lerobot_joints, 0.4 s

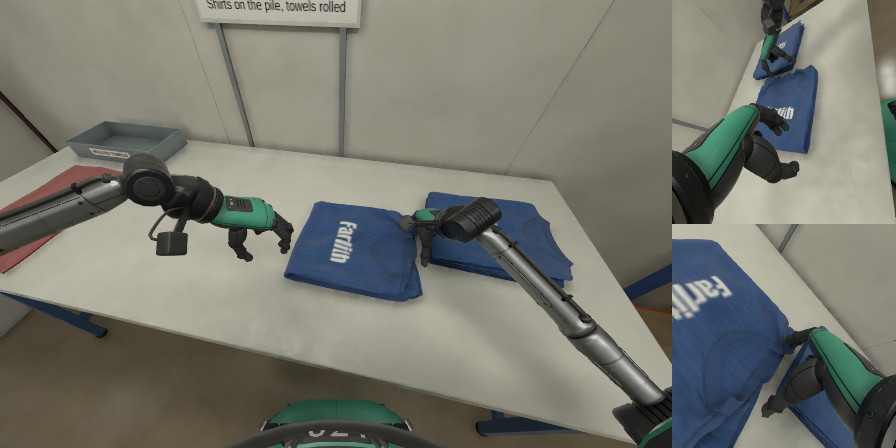R joints 18 39 -24 115 22 -75 33, 490 -209 864, 0 -1 -100, 100 3 0, 96, tips 15 -12 123, 24 106 124, 6 106 125, -10 40 66, -22 39 60. L joints 56 69 -58 126 87 -58 -17, 392 138 963, 1 0 -100, -39 92 -1, 52, tips 15 -13 124, 24 -80 125, 6 -80 125, -10 -40 66, -21 -39 60. Torso joints 289. Base. Head 0 43. Camera 117 0 1343, 67 0 -74, 0 -100 0
{"right_j1.pos": 17.8, "right_j2.pos": 39.1, "right_j3.pos": -24.5, "right_j4.pos": 115.2, "right_j5.pos": 22.2, "right_j6.pos": -75.2, "right_j7.pos": 33.3, "right_grip.pos": 100, "right_thumb_x.pos": 15.0, "right_thumb_y.pos": -12.4, "right_thumb_z.pos": 122.9, "right_index_x.pos": 23.8, "right_index_y.pos": 105.9, "right_index_z.pos": 124.1, "right_middle_x.pos": 6.4, "right_middle_y.pos": 106.1, "right_middle_z.pos": 125.4, "right_ring_x.pos": -9.6, "right_ring_y.pos": 40.0, "right_ring_z.pos": 65.6, "right_little_x.pos": -21.5, "right_little_y.pos": 38.8, "right_little_z.pos": 59.6, "left_j1.pos": 56.0, "left_j2.pos": 69.0, "left_j3.pos": -58.1, "left_j4.pos": 126.0, "left_j5.pos": 86.8, "left_j6.pos": -57.7, "left_j7.pos": -16.9, "left_grip.pos": 54, "left_thumb_x.pos": 14.7, "left_thumb_y.pos": -13.1, "left_thumb_z.pos": 123.9, "left_index_x.pos": 23.7, "left_index_y.pos": -80.0, "left_index_z.pos": 125.3, "left_middle_x.pos": 6.0, "left_middle_y.pos": -80.0, "left_middle_z.pos": 125.2, "left_ring_x.pos": -9.8, "left_ring_y.pos": -40.2, "left_ring_z.pos": 65.9, "left_little_x.pos": -20.9, "left_little_y.pos": -38.8, "left_little_z.pos": 59.8, "t1.pos": 289.1, "forward.pos": 0.0, "left.pos": 0.0, "turn_left.pos": 0.0, "pan.pos": 0.1, "tilt.pos": 43.1}

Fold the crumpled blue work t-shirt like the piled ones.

{"right_j1.pos": 20.8, "right_j2.pos": 39.2, "right_j3.pos": -24.1, "right_j4.pos": 114.9, "right_j5.pos": 25.5, "right_j6.pos": -76.8, "right_j7.pos": 30.5, "right_grip.pos": 100, "right_thumb_x.pos": 14.9, "right_thumb_y.pos": -12.5, "right_thumb_z.pos": 123.0, "right_index_x.pos": 23.7, "right_index_y.pos": 106.1, "right_index_z.pos": 124.7, "right_middle_x.pos": 6.3, "right_middle_y.pos": 106.0, "right_middle_z.pos": 125.5, "right_ring_x.pos": -9.6, "right_ring_y.pos": 39.9, "right_ring_z.pos": 65.6, "right_little_x.pos": -21.3, "right_little_y.pos": 38.7, "right_little_z.pos": 59.6, "left_j1.pos": 56.0, "left_j2.pos": 69.0, "left_j3.pos": -58.1, "left_j4.pos": 125.9, "left_j5.pos": 86.8, "left_j6.pos": -57.7, "left_j7.pos": -16.9, "left_grip.pos": 54, "left_thumb_x.pos": 14.7, "left_thumb_y.pos": -13.0, "left_thumb_z.pos": 123.9, "left_index_x.pos": 23.7, "left_index_y.pos": -80.2, "left_index_z.pos": 125.3, "left_middle_x.pos": 6.0, "left_middle_y.pos": -79.5, "left_middle_z.pos": 125.2, "left_ring_x.pos": -9.9, "left_ring_y.pos": -40.2, "left_ring_z.pos": 66.0, "left_little_x.pos": -20.7, "left_little_y.pos": -38.7, "left_little_z.pos": 59.7, "t1.pos": 289.1, "forward.pos": -0.1, "left.pos": -0.2, "turn_left.pos": 0.0, "pan.pos": -0.1, "tilt.pos": 43.0}
